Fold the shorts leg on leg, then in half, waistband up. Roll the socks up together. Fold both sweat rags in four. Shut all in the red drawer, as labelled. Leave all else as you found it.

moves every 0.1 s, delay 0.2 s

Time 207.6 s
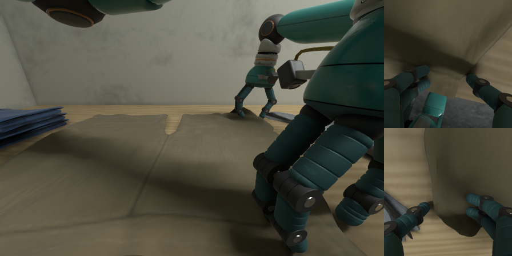C521 R554531365493600505400493500055t500464645i512536647m488536646e595480298 L530532273493600499598507516056t500537645i512464646m488465647e466476303 E500520

R500503500 L500502500
R500503500 L500502500
R500503500 L500502500
R499503500 L500503500
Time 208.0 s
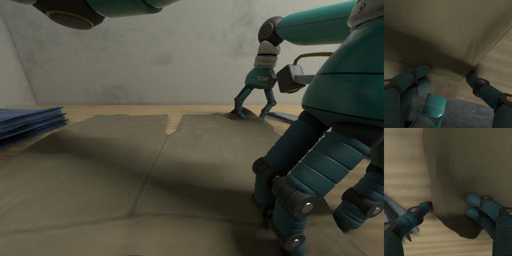C521 R554532365493600505400493500055t500464645i512536647m488536646e595480298 L530533273493600499598507516055t500537645i512464646m488465647e466477303 E500520

Rt500499500
R500503500500500500500
hold
L499502500
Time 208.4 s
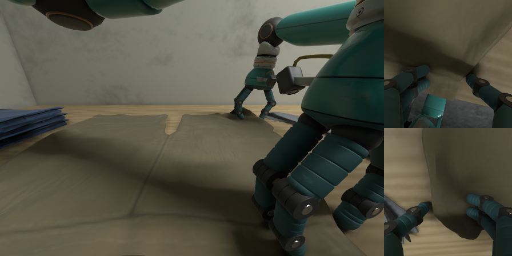C521 R554532366493600506400493500056t500463645i512536647m488536646e594480298 L531533273494600499598506516055t500536645i512464646m488464647e465477303 E500520

Rt500500501 L499502500500500501500t500502501
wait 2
Rt500505500i500495500m500495500 Lt500495500i500505500m500505500
hold
Rt500505500i500495500 Lm500505500
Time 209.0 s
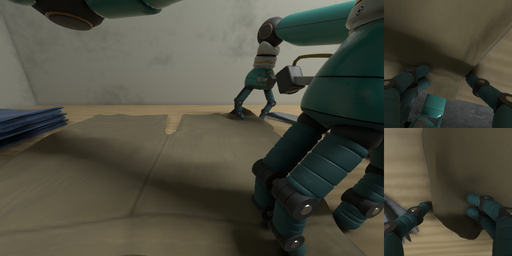C521 R554532366494600506400494500055t500463646i512536647m488536646e594480298 L530533273494600499598506516055t500537646i512464646m488464647e465477303 E500520

Rt500505500i500495500m500495500 Lt500495500i500505500m500505500
Rt500505500i500495500m500495500 Lt500495500i500505500m500505500
Rt500505500i500495500m500495500 Lt500495500i500505500m500505500
Rt500505500i500495500m500495500 Lt500495500i500505500m500505500
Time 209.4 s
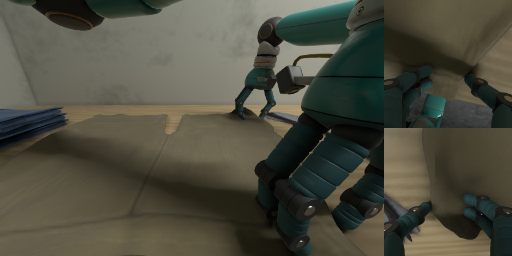C521 R554532366494600506400494500047t500466646i512530647m488531647e594480298 L531533273494600499598506516047t500534646i512470646m488470647e465477303 E500520

Rt500505500i500495500m500495500 Lt500495500i500505500m500505500
Rt500505500i500495500m500495500 Lt500495500i500505500m500505500
Rt500505500i500495500m500495500 Lt500495500i500505500m500505500
Rt500505500i500495500m500495500 Lt500495500i500505500m500506500
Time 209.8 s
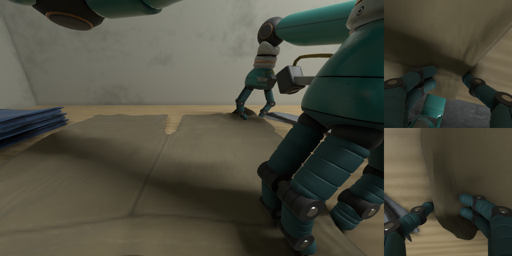C521 R554532366494600506400494500039t500469646i512525647m488526647e594480298 L531533273494600499598506516038t500530646i512476646m488475647e465477303 E500520

Rt500506500i500495500m500495500 Lt500495500i500505500m500506500
Ri500495500m500495500 Lt500495500i500505500m500506500
Rt500506500i500495500m500494500 Lt500494500i500505500m500507499
Rt500506500i500494500m500494500 Lt500494500i500505500m500507499
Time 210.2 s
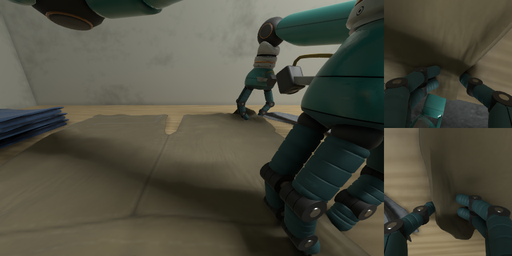C521 R554532366494600506400494500029t500474646i512519647m488521647e594480298 L530533273494600499598506516029t500526646i512481646m488479647e465477303 E500520

Rt500506500i500494500m500494500 Lt500494500i500505500m500507499
Rt500506500i500494500m500494500 Lt500494500i500505500
Rt500506500i500494500m500494500 Lt500494500i500505500m500506500
Rt500506500i500494500m500493500 Lt500494500i500505500m500506500
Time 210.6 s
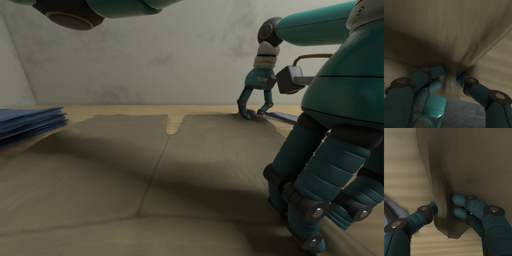C521 R554532366493600506400493500016t500480646i512513647m488515647e594480298 L530533273494600499598506516017t500520646i512487647m488484647e465477303 E500520

Rt500506499i500494499m500493499 Lt500494500i500505500m500506500
Rt500506499i500493499m500493499 Lt500494500i500506500m500507500
Rt500506499i500494499m500493499 Lt500494499i500506499m500507499
Rt500505500i500494500 Lt500493499i500506499m500502499
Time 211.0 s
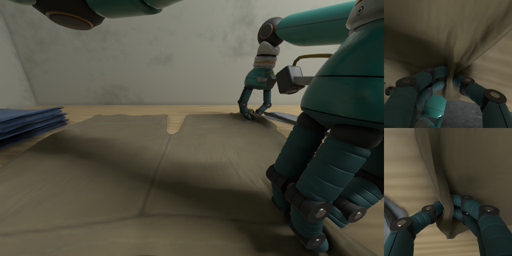C521 R553532366493600506400493500005t500487645i512508647m488510647e595480298 L530533273493600499598507516007t500514646i512492647m488488647e466477303 E500520

R502504501t500501500i500494499m500498499 Lt500493499i500506499
Rt500506497i500494497m500493497 Lt500497499i500502499m500503499
Rt500519490i500484492m500484492 Lt500486493i500511494m500513495
R501503500t500530483i500477487m500476488 L500502500t500475485i500520489m500522490
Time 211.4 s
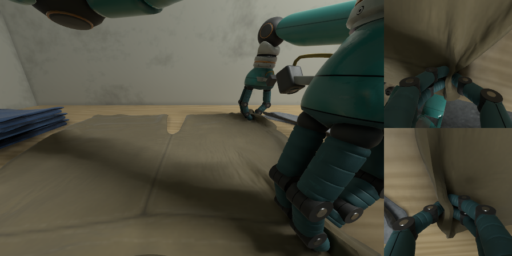C521 R553532366493600506400493500003t500487646i512506648m488508647e595480298 L530533273493600499598507516004t500512647i512494648m488488647e466477303 E500520

R501503500t500532480i500475485m500474485 Lt500468479i500526485m500528486
Rm500475487
Rt500530481 Lt500471481m500524487
Ri500476486 L500503500t500472482
hold
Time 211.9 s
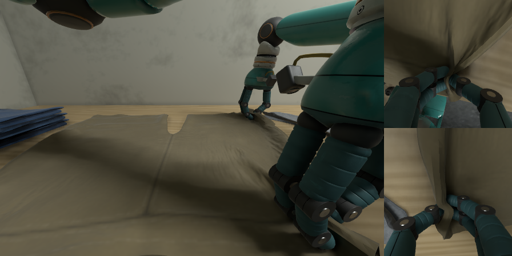C521 R553532366493600506400493500000t500490645i512504646m488505646e594480298 L530533273493600499598507516000t500508644i512494647m488494646e466477303 E500520

hold
L500502500
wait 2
R502501500 L500500499
R501498500500500499500 L500497499
R500493501 L500493499
R499489501501501499500 L499490499
R498486500 L498488499
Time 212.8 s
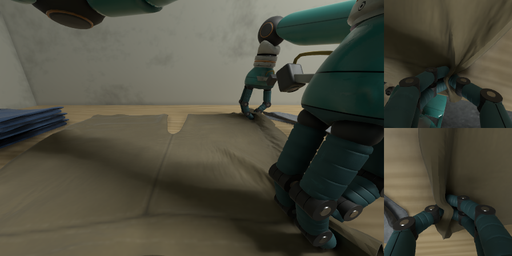C521 R553532365493600506400493500000t500490645i512504646m488504646e595480298 L530533273493600499598507516000t500508644i512494647m488494646e466476303 E500520

R497484500501500499500 L498488499
R496483501501500499500 L497488500
R495483501501500499500 L497488500
R494482500503500499500 L496487500500500499500
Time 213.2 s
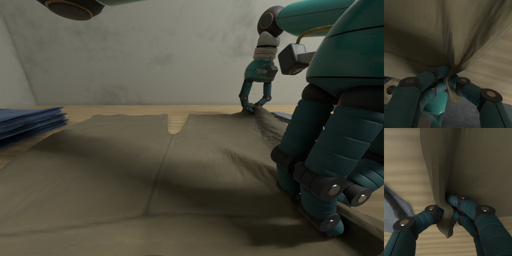C521 R552525366495600507400495500000t500491645i512504646m488504646e594477298 L529527272493600499598507516000t500508644i512494647m488494646e465473304 E500520

R493481500504500499500 L496486499501501498500
R491478500505501499500 L495486499501501497500
R489476500506501499500 L494486500500501497500
R486475501506500498500 L492485500500501497500
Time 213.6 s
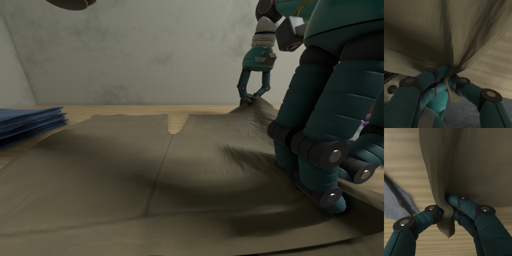C521 R550518366496599511400496500000t500491645i512504646m488504646e594474299 L528522272495600500599505516000t500508644i512494647m488494646e463470304 E500520

R484474501506500498500 L492485500500501497500e488484502
R483475500506500499500 L491485499500501497500e486479502
R482476500506500499500 L491485499500501497500e484483502
R481477500506500498500 L491487499501501496500
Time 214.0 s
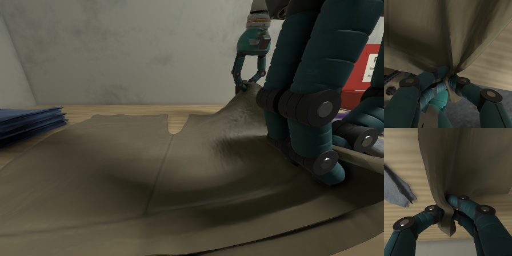C521 R544507366498598520400498501000t500491645i512504646m488504646e592469300 L525516273500600500599500515000t500508644i512494647m488494646e458466305 E500520

R481479500506500498500 L490488500501501497500
R481482500506501499500 L489489500500501497500
R480483501506501499500 L490490500500502497500
R479484501505500499500 L489491499500502497500
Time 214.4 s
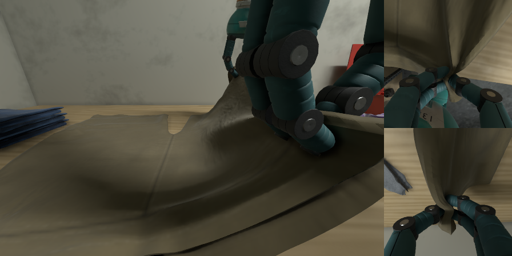C521 R536497366501596529400500501000t500491645i512504646m488504646e587465301 L521510272505600501599495513000t500508644i512494647m488494646e452461306 E500520

R479485500505500499500 L488491499500502497500
R478486500506501499500e485489503 L487491500500502497500
R476486500506501499500 L487492500500502498500
R475487501505500498500 L486492499500502498500
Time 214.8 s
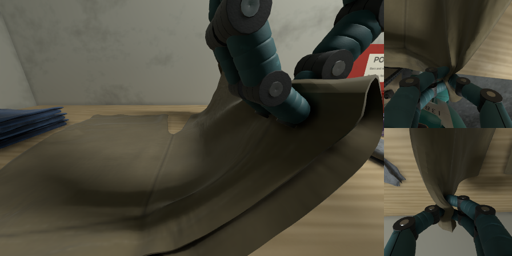C521 R527490366502593536400502502000t500491645i512504646m488504646e581461303 L516506272510600501599490510000t500508644i512494647m488494646e445460306 E500520

R474489501505500498500 L485493499500502497500
R473489500505500499500 L485493500500503497500
R473490500505501499500 L485494500500503497500
R478492501505501499500 L488496499
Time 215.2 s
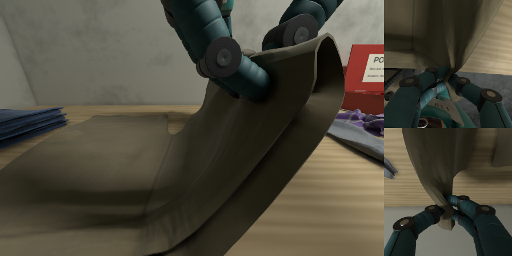C521 R515484367505589545400504503000t500491645i512504646m488504646e570456304 L509502273514599501599486507000t500508644i512494647m488494646e435460306 E500520

R484495500 L491497499500501499500
R492497501502500500500
L499500499
hold
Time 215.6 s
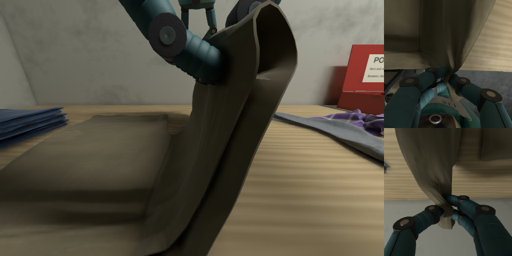C521 R507481367506587549400505504000t500491645i512504646m488504646e565455305 L505500273517599501598483505000t500508644i512494647m488494646e430460305 E500520

hold
hold
hold
hold
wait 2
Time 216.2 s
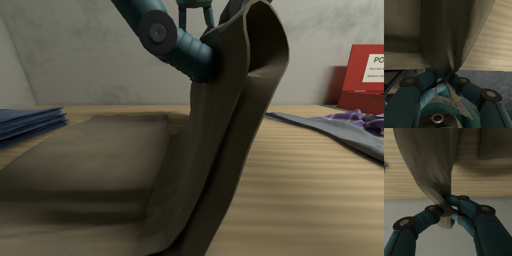C521 R506480367507587550400505504000t500491645i512504646m488504646e564455305 L504500273517599501598483504000t500508644i512494647m488494646e429460305 E500520

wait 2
B500502500
B500507500
B500514500
B500521500
B500527500
R499501500 B500531501
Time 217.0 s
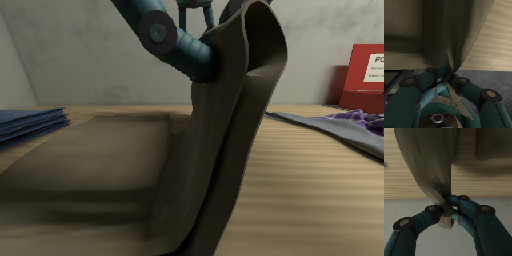C521 R505480367506587550400505504000t500491645i512504646m488504646e562455305 L503500273517599501598483504000t500508644i512494647m488494646e428460305 E500520

B500532501
B500530500
B500526500
B500520500
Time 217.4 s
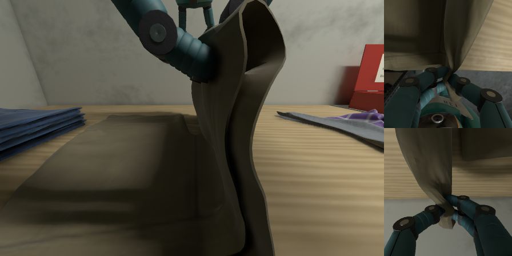C519 R499473366506587550400505502000t500491645i512504646m488504646e558447304 L499493272517599501598483506000t500508644i512494647m488494646e424452303 E500520

B500513500
hold
hold
hold
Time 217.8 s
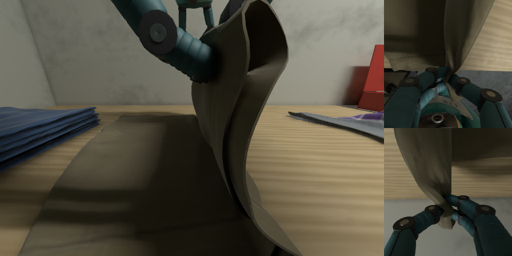C520 R503477366506587550400505503000t500491645i512504646m488504646e563451304 L503497272517598501598483505000t500508644i512494647m488494646e428456303 E500520

R501500500 L500500500 B500501500
R499500500 L499500500
hold
hold
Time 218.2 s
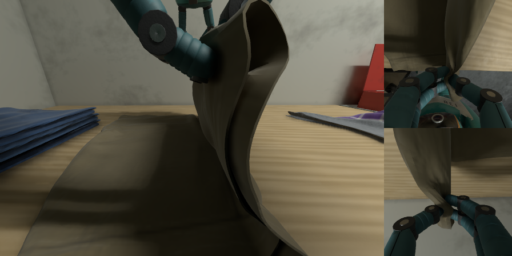C520 R506477366506587550400505504000t500491645i512504646m488504646e563451304 L504496272517599501598483505000t500508644i512494647m488494646e429456304 E500520

hold
hold
hold
hold
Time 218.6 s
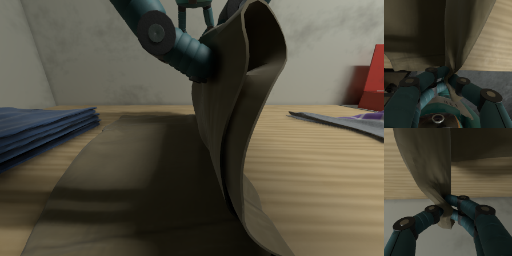C520 R504477366506587550400505503000t500491645i512504646m488504646e562451304 L503497272517599501598483505000t500508644i512494647m488494646e428457303 E500520

hold
hold
hold
hold
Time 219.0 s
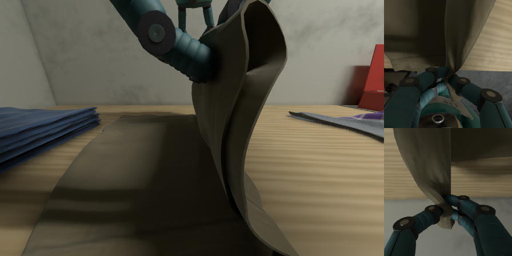C520 R504477366506587550400505503000t500491645i512504646m488504646e563451304 L503497272517599501598483505000t500508644i512494647m488494646e428457303 E500520

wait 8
R500501500
R496502500 L498501499
R490503500501500500500 L495502500499501499500
R484505499502500500500 L492503500498502498500
